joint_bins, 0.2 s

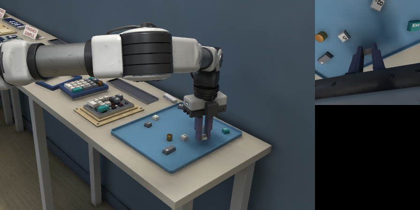R joints 44 101 -110 89 -80 73 -44, 797 -38 29, -1 -6 -100, 100 -8 0, 17. Torso joints 627. Base. Camera 225 -798 593, 43 78 -45, 88 -47 3

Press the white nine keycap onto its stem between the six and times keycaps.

91 136 102 119 110 158 153 30 128 128 128 128
